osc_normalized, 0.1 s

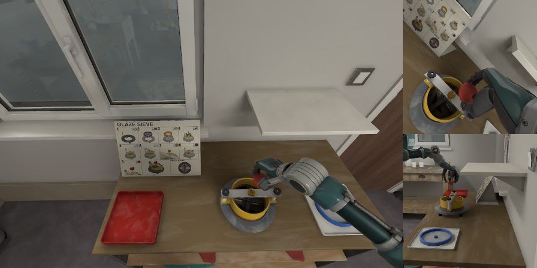R 452 -245 241, 0 0 -100, 98 21 0, 49, tips 17 20 124, 23 83 128, 6 83 126, -10 44 55, -22 42 51. Base. Camera 135 -8 819, 70 -3 -71, -4 -100 0

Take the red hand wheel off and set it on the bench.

[-0.065, -0.103, -0.077, 0.000, 0.006, -0.060, 0.30, -0.005, -0.019, 0.006, 0.005, 0.008, -0.001, 0.005, 0.007, 0.000, 0.000, 0.000, 0.000, 0.000, 0.000, 0.000, 0.000, 0.000, 0.000]
